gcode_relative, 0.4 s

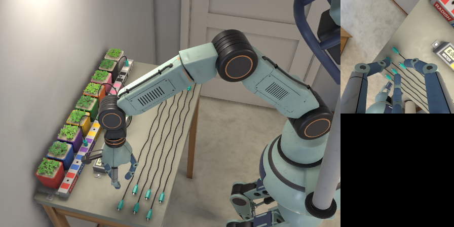R 504 284 966, -4 21 -98, 16 -96 -21, 36, tips 0 -26 146, 22 13 146, -22 13 147. Base. Camera 214 810 1909, 16 -65 -74, -97 -23 0

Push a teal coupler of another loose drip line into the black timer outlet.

G91 G1 X-9.3 Y6.7 Z-50.9 A4.5 B0.7 C-9.4 S35.7
